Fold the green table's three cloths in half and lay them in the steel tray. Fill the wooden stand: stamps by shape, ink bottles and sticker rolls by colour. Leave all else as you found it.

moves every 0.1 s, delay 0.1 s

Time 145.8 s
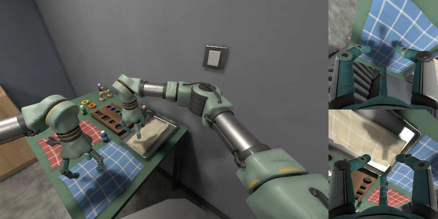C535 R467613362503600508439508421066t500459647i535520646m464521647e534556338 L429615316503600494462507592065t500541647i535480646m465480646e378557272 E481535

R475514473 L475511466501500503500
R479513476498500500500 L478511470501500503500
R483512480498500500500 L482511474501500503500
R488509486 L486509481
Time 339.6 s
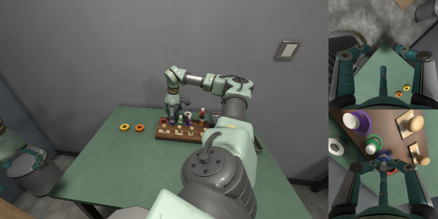C535 R514617398501600499407501462018t500483646i515510646m485509646e569557355 L395591299480598496412483544066t500541646i536479647m464479646e397536231 E440534

Rt500491500i508504500m492504500
hold
Rt500496500
hold
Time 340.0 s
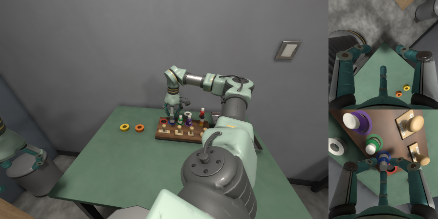C535 R514617398501600499407501462035t500474646i522514646m478513646e569557355 L395591299480598496412483544066t500541646i536479647m464479646e397536231 E440534

Rm499500500
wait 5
R501494498
R501489498
R500481499
R500476499
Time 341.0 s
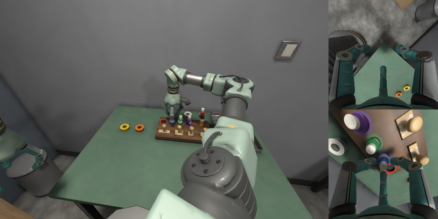C535 R514615398501600499407501462037t500473646i523514646m477513646e569556355 L395591299480598496412483544066t500541646i536479647m464479646e397536231 E440534

R501475499
R504476500501500500500
R512478504502500500500
R522481509503500500500
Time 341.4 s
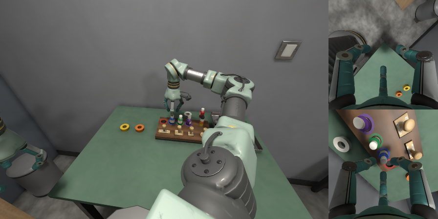C535 R514607398501600500407501462037t500473646i523514646m477513646e569556355 L395591299480598496412483544066t500541646i536479647m464479646e397536231 E440534

R533483516503500500500e512496493
R541486520503500500500
R547488522503500500500
R549491523504500500500
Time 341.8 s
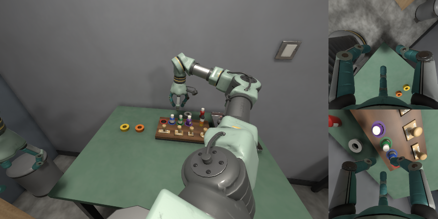C535 R525602404501600503407502462037t500473646i523514646m477513646e574553352 L395591299480598496412483544066t500541646i536479647m464479646e397536231 E440534

R549494521
R548497519503501500500
R548500518503500500500
R550503517503500500500
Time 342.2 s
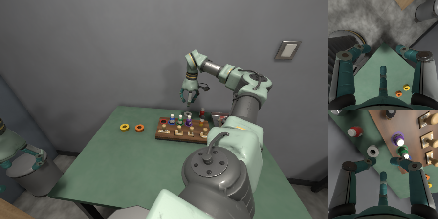C535 R541601412501600506407503463037t500473646i523514646m477513646e579551348 L395591299480598496412483544066t500541646i536479647m464479646e396536231 E440534

R551508516
R549511514502500500500e506504496
R541515511502500499500
R532517508502500499500
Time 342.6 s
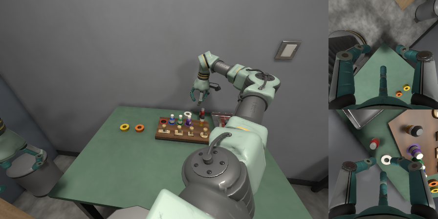C535 R556604417501600508407504463037t500473646i523514646m477513646e581550346 L395591299480598496412483544066t500541646i536479647m464479646e396536231 E440534

R520521504502500499500
R510524502
R503526500
R500525499
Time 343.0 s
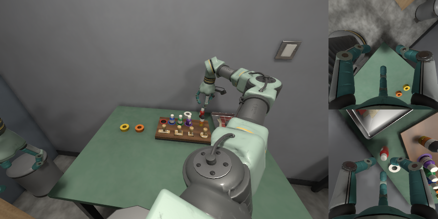C535 R564612419502599510407505463037t500473646i523514646m477513646e583553345 L395591299480598496412483544066t500541646i536479647m464479646e396536231 E440534

R500521498
R500516498
hold
hold
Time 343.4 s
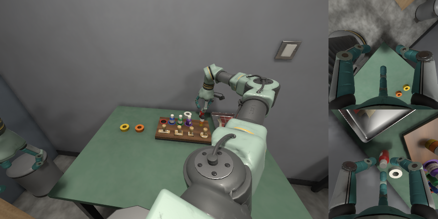C535 R564619419502599510407505463037t500473646i523514646m477513646e583554345 L395591299480598496412483544066t500541646i536479647m464479646e396536231 E440534

hold
R501499499
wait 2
Rt500507500i494496500m507496500
Rt500511500i491494500m510494500
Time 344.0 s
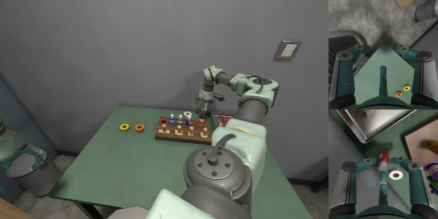C535 R564620419502599510407505463037t500473646i523514646m477513646e583554345 L395591299480598496412483544066t500541646i536479647m464479646e396536231 E440534

Rt500511500i490494500m510494500
Rt500502500i497498499m503498499
Rt500505498i492495496m508495496
Rt500509495i488493493m512493493
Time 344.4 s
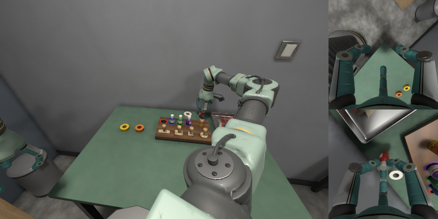C535 R564620419502599510407505463017t500483646i514508646m486508646e583554345 L395591299480598496412483544066t500541646i536479647m464479646e396536231 E440534

Rt500511495i487492493m513493493
Ri488493494
Rt500509496
hold
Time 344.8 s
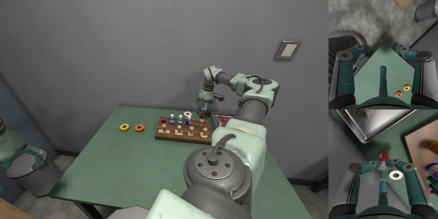C535 R564620419502599510407505463013t500485645i513507645m488507645e583554345 L395591299480598496412483544066t500541646i536479647m464479646e396536231 E440534

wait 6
R500495499
R500490499499500500500
R499483498498500500500
R498478498498500499500
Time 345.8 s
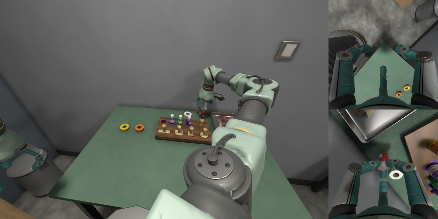C535 R564619420502600510407505463013t500485645i513507645m488507645e582554346 L395591299480598496412483544066t500541646i536479647m464479646e396536231 E440534

R495476497498500499500
R491475497498500499500
R479476496
R467478495
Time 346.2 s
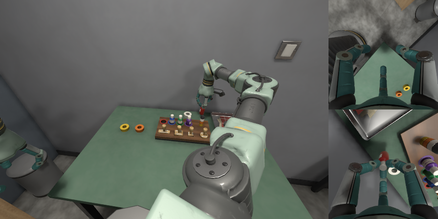C535 R562611419503600507407505463013t500485645i513507645m488507645e580552347 L395591299480598496412483544066t500541646i536479647m464479646e396536231 E440534

R457484494
R453489495
R452493496
R452496497
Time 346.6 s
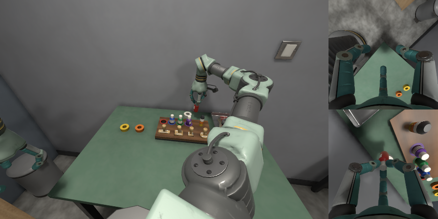C535 R548606418503600507407505462013t500485645i513507645m488507645e576552350 L395591299480598496412483544066t500541646i536479647m464479646e396536231 E440534

R452498498
R451498499
R451498499
R452498498
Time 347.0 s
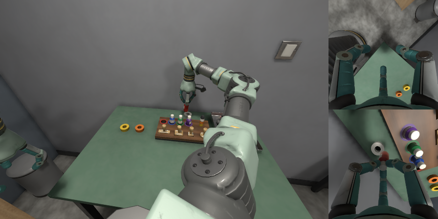C535 R532606418503600507407505463013t500485645i513507645m488507645e568557356 L395591299480598496412483544066t500541646i536479647m464479646e396536231 E440534

R455498495i488494493m511493494
R457498493
R461498489
R463499484
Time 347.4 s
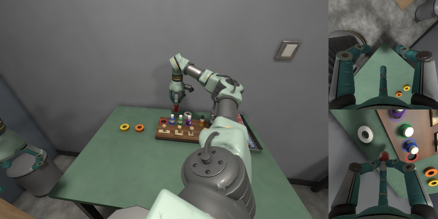C535 R517606417503600507407505462013t500485645i512507645m487507645e559561360 L395591299480598496412483544066t500541646i536479647m464479646e397536231 E440534

R466500476
R467502469
R474503466
R480505466
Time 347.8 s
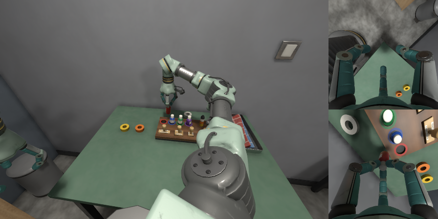C535 R505607409503600507407505463013t500485645i512507645m487507645e557563361 L395591299480598496412483544066t500541646i536479647m464479646e397536231 E440534

R489508471
R495510478
R499511486
R500510492
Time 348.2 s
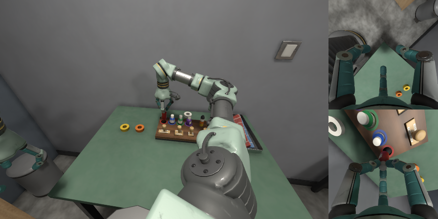C535 R501609401503600507407505463013t500485645i512507645m487507645e559562360 L395591299480598496412483544066t500541646i536479647m464479646e397536231 E440534

R500506496
hold
hold
hold
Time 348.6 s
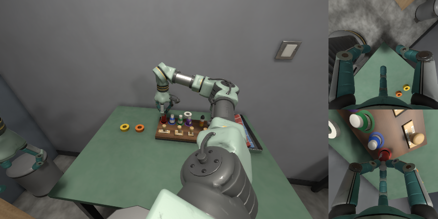C535 R501612400503600507407505463013t500485645i512507645m487507645e560562360 L395591299480598496412483544066t500541646i536479647m464479646e397536231 E440534

R501499499
R500500499
R500501499
R500502499
R501502498
R501503498
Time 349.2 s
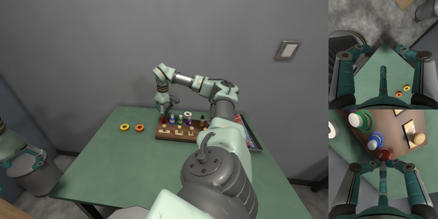C535 R501613400503600507407505462013t500485645i512507645m487507645e560562360 L395591299480598496412483544066t500541646i536479647m464479646e397536231 E440534

R501503498
R500504499
R500505499
R500506499
